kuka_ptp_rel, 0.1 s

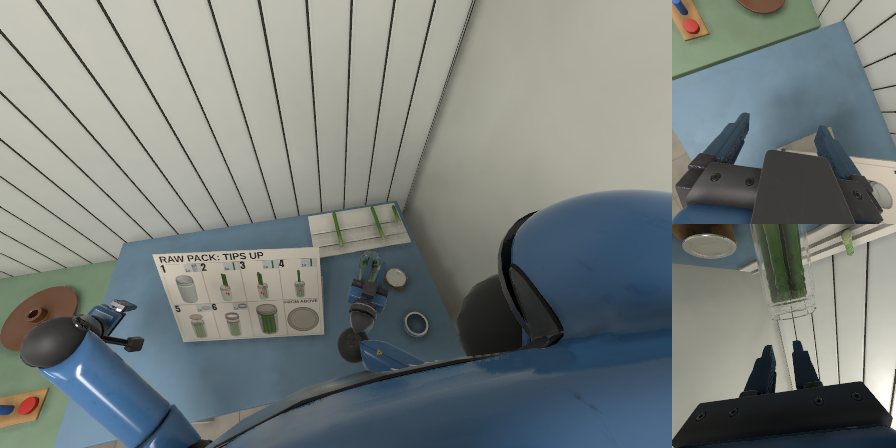R joints -39 -32 117 -87 -82 95, 359 -274 173, 72 -69 -6, 69 72 1, 26. L joints 24 1 127 0 -98 19, 471 389 188, 45 20 -87, 64 -75 16, 94. Torso joints 753. Base. Camera 97 -31 830, 54 -24 -80, -41 -91 0

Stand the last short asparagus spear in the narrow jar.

R: PTP_REL {A1 5.55, A2 3.13, A3 2.13, A4 5.93, A5 -0.17, A6 -6.23}
L: PTP_REL {A1 -0.07, A2 -0.01, A3 0.05, A4 -0.05, A5 -0.03, A6 0.04}
